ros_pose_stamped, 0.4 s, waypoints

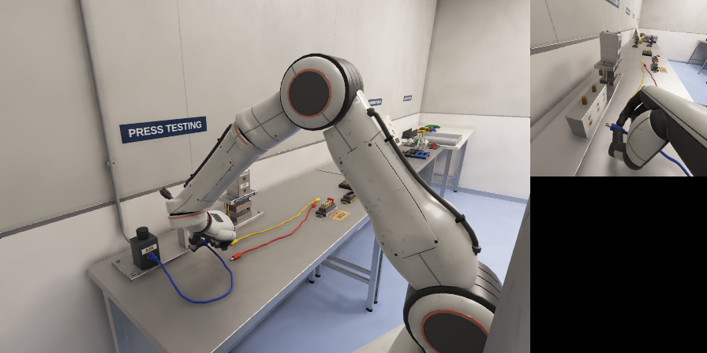R 698 192 44, 47 16 -87, 34 -94 1, 0, tips 25 51 154, 26 79 156, 9 64 88, -14 62 79, -31 60 72. Base. Camera -102 382 529, 85 -44 -30, -46 -89 -1
pose: {position: {x: 0.6978, y: 0.1922, z: 0.0443}, orientation: {x: -0.952, y: -0.170, z: -0.252, w: 0.040}}
gripper: {position: 0.0000}
thumb: {thumb_x: 0.0247, thumb_y: 0.0510, thumb_z: 0.1540}
index: {index_x: 0.0259, index_y: 0.0795, index_z: 0.1564}
middle: {middle_x: 0.0094, middle_y: 0.0640, middle_z: 0.0884}
ring: {ring_x: -0.0141, ring_y: 0.0616, ring_z: 0.0791}
little: {little_x: -0.0313, little_y: 0.0598, little_z: 0.0716}
base: {forward: 0.0000, left: 0.0000, turn_left: 0.000}

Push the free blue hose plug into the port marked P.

pose: {position: {x: 0.7134, y: 0.1995, z: 0.0349}, orientation: {x: -0.950, y: -0.173, z: -0.255, w: 0.043}}
thumb: {thumb_x: 0.0298, thumb_y: 0.0789, thumb_z: 0.1380}
index: {index_x: 0.0319, index_y: 0.0545, index_z: 0.1394}
middle: {middle_x: 0.0094, middle_y: 0.0640, middle_z: 0.0885}
ring: {ring_x: -0.0143, ring_y: 0.0617, ring_z: 0.0788}
little: {little_x: -0.0315, little_y: 0.0595, little_z: 0.0716}
base: {forward: -0.0001, left: 0.0000, turn_left: 0.000}
